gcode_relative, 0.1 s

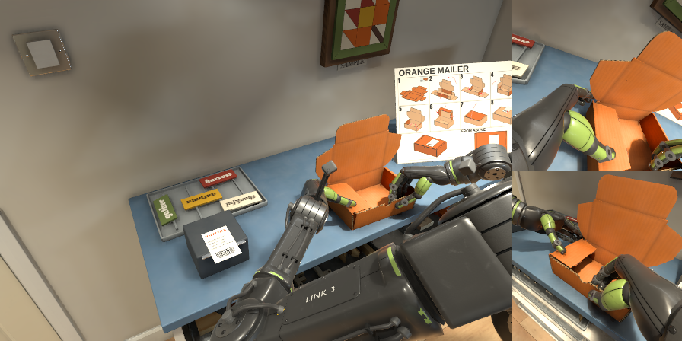R 384 -67 49, 5 49 -87, 95 24 18, 0, tips 16 40 124, 22 56 126, 4 52 125, -12 47 119, -30 54 110. L 472 59 63, 6 -88 -48, -99 -13 10, 96, tips 15 8 123, 21 -106 124, 4 -106 125, -13 -107 122, -28 -104 102. Base. Camera -55 514 620, 75 -33 -58, -42 -90 -4

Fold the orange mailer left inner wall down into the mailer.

T1 G91 G1 X0.5 Y-0.4 Z2.6 A0.0 B0.0 C0.0 S5.5
T1 M100 (thumb) -0.4 -2.9 0.1
T1 M100 (index) 0.0 2.9 0.2
T1 M100 (middle) -0.1 2.4 0.0
T1 M100 (ring) 0.0 2.2 0.1
T1 M100 (little) -0.3 4.2 -0.5
